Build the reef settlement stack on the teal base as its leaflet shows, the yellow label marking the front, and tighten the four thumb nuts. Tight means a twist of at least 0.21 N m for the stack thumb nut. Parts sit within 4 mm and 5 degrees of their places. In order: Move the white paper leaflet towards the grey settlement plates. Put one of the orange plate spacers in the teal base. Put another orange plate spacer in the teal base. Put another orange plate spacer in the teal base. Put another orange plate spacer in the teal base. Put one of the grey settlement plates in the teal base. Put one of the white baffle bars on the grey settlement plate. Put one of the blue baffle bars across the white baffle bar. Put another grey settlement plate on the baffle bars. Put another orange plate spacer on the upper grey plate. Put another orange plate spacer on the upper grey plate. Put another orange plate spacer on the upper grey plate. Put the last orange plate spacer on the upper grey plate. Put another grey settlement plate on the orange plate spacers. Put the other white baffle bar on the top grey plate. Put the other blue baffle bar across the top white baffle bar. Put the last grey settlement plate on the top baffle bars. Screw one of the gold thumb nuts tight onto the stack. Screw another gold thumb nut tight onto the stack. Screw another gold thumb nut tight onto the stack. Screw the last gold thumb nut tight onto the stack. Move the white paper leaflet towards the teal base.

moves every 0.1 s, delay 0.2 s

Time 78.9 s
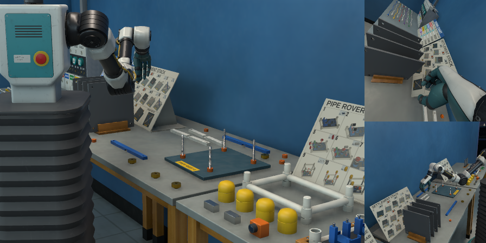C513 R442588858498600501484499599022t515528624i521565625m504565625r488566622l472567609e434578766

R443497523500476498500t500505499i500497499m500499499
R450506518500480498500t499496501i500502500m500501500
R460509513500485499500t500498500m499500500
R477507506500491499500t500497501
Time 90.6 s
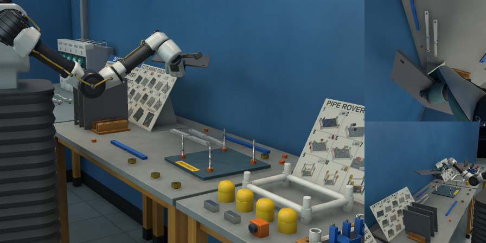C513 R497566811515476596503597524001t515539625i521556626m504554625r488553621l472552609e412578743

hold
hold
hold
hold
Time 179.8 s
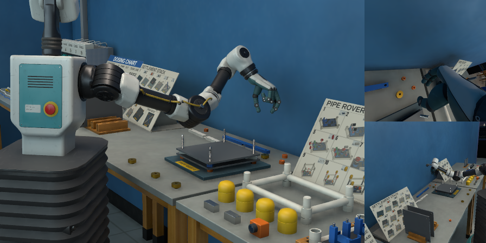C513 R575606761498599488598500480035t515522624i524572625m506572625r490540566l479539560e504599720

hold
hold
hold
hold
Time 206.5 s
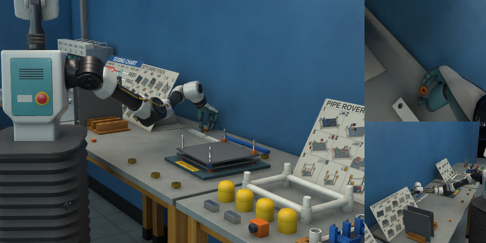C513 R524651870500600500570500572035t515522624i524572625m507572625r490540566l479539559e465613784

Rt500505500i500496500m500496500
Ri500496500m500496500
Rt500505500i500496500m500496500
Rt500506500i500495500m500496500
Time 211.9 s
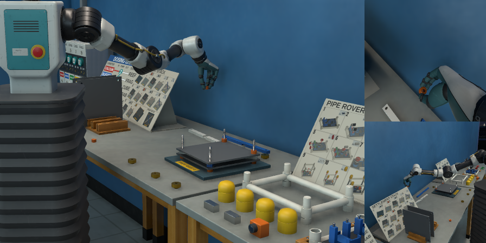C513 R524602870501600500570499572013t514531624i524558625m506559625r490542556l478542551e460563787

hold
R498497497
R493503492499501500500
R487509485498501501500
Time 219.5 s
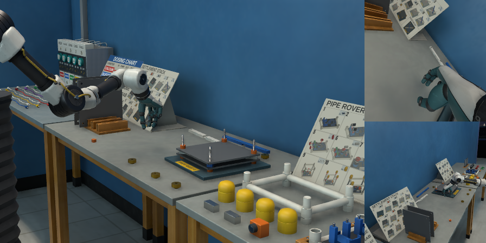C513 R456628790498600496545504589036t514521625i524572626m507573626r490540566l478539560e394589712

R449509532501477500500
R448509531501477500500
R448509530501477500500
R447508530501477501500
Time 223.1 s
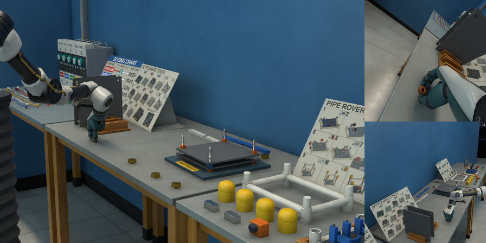C513 R401651823500600500462500592020t515528625i524563626m506564626r490540566l478539560e372584737

Rt500502499i500499499m500494499
Rm500494499
Rt500508498i499495499m500498499
Rt500513497i499493499m500497498r500501498l501501498
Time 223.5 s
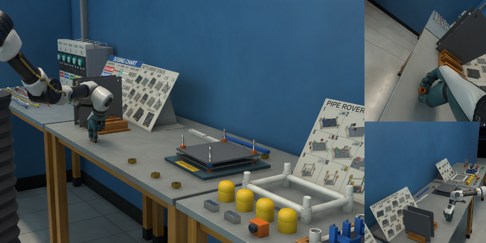C513 R401651823500600500462500592015t515529626i524559626m507558626r490540566l478539560e372584737

Rt501518496i499492498m499496498r500500497
Rm499495497l501500497
R499494498i498492497m499494497r500500497l501500497
R501481497r500500497
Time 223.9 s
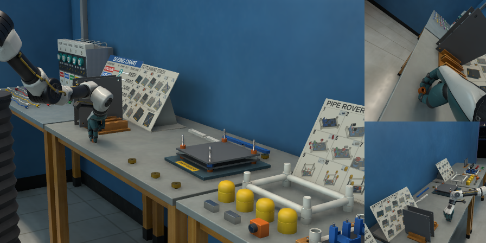C513 R401651824500600500462500592013t515530625i524558626m506558626r490540564l479540558e372584737

R509470493500501500500t502515496r500500497l500500498
R526470482500503501500r500500497l500500498
R541476470500505501500
R549480464500506501500r500501497l500501498
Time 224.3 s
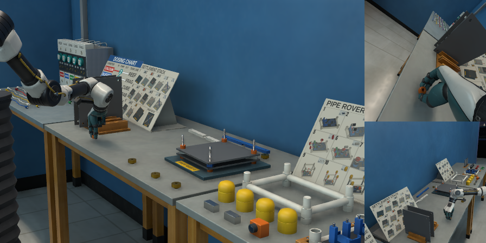C513 R404643822500600500463500593013t515531625i524559626m506558625r490540561l479539555e374587733

R549482463500507501500
R547483463500507501500
R546482462500507501500r500501498l500501498
R545481461500507500500
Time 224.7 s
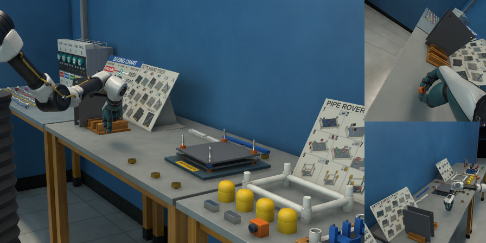C513 R421637809499600500470499595013t515531625i524559626m506558625r490541558l479540553e383589724

R545479459500507500500
R543479458500507500500r499502499l500501500
R542478458500507500500
R541478459500508499500
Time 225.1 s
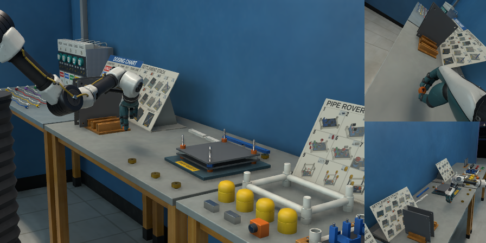C513 R442629791498600501481499598013t514531625i524559626m506558625r490541556l478541551e400587706

R541477458500508499500
R539476458499508499500
R536477460499508500500
R530480466499507500500
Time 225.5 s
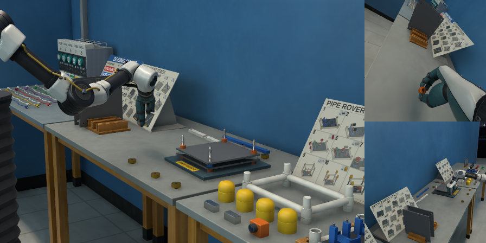C513 R460620774499600501492499600013t514531625i524559626m506558625r490543556l478542551e411579691

R522485475500505499500
R510491487
hold
hold
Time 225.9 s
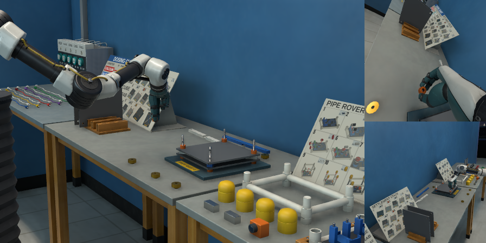C513 R471614762500600500500500600013t514531625i524559626m506558625r490543556l478542551e417573682

hold
B501498497
B506490486
B514477469
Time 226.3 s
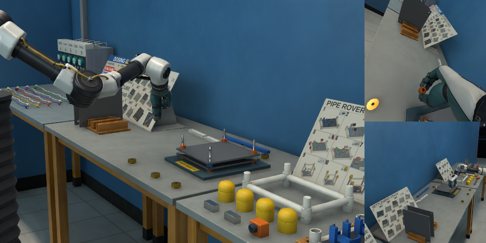C513 R472613762500600500500500600013t514531625i524559626m506558625r490543556l478542551e417573682

B521463453
B525454442
B528450437
B527452438
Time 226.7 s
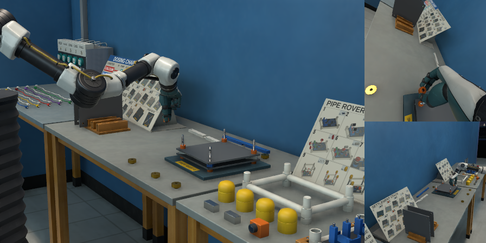C513 R485612749501600500509500600013t515531625i524559626m506558625r490543556l478542551e425573674

R496496500500500500500t503515496i498491497 B523459446
B517469459
B509483477
hold
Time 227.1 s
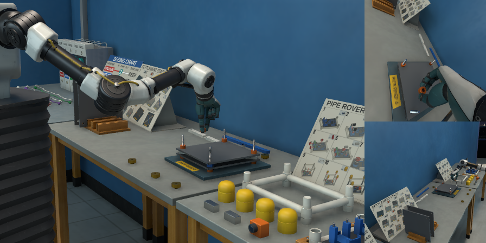C513 R519614714499600500528500596013t515531625i524559626m506558625r490543556l478542551e444573650

hold
hold
hold
hold
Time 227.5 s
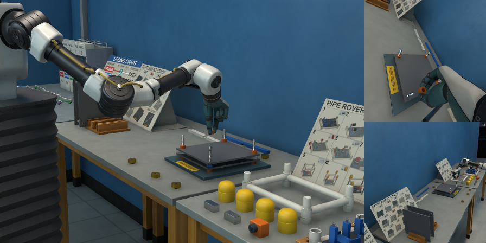C513 R520613710500600500530500595013t515531625i524559626m506558625r490543556l478542551e445573649

hold
hold
hold
hold
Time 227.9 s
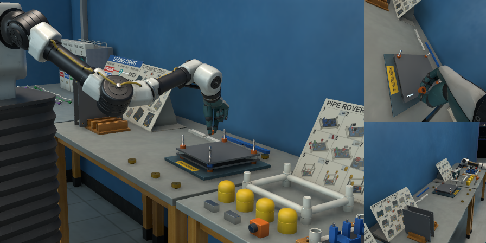C513 R521614709500600500530500595013t515531625i524559626m506558625r490543556l478542551e445573650

R498498500
R499500500
R498509499
R497517499
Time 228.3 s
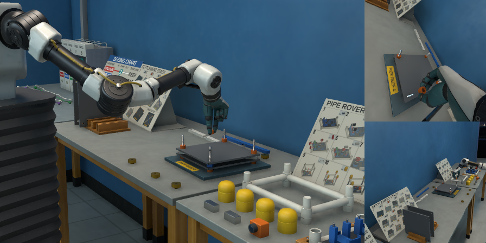C513 R521613709500600500530500595013t515531625i524559626m506558625r490543556l478542551e445573650

R496514499
hold
R498498500
hold
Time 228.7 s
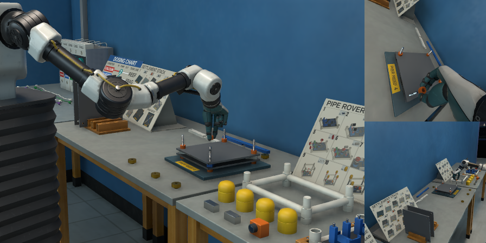C513 R520619709500600500530500595013t515531625i524559626m506558625r490543556l478542551e444575650

hold
hold
Rt501515496i499490497m500495498
R499498500
hold
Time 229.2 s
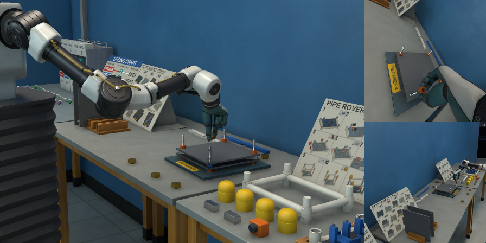C513 R520619709500600500530500595013t515531625i524559626m506558625r490543556l478542551e444575650

hold
hold
R499506500
R499513501t504515496
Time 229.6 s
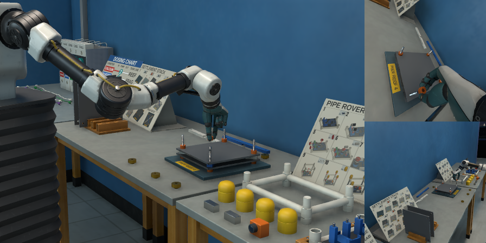C513 R520619709500600500530500595012t514531625i525558626m506558625r490543556l478542551e444575650

R499515501
R499512500
R498515500
R498520500
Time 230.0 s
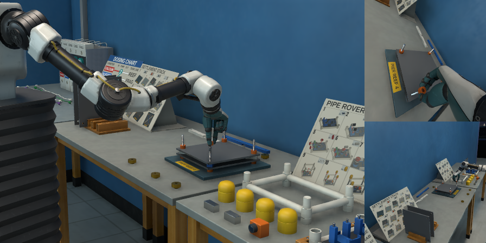C513 R521625709500600500530500595012t515531625i525558626m506558625r490543556l478542551e443577652

R499526500
R499529500t502512497i498493498m500496499
R499520500t501504499i499498499m500499499
R498508500t500499500i500501500m500501500
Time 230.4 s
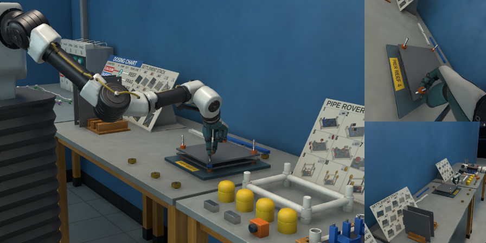C513 R521635709500600500530500595013t515531625i525558626m506558626r490543556l478542551e442579657

Rt500497500i500503500m500503500
Rt500495500i500505500m500505500
Rt500490499i500513499m500511499r500498504l501498503
R499498500i499512499m500509500r500499504l500499503
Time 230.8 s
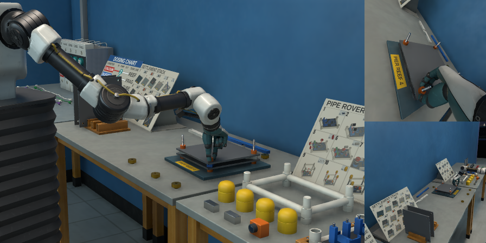C513 R520638709500600500530500595018t515528625i525561626m506561626r490543556l478542551e441580657

Rt500495499i499506499r500498507l500499504
Rt500502500i499500500l500499502
R498490500i500498500r500500504l501498504
R498479500t500503500r500500502
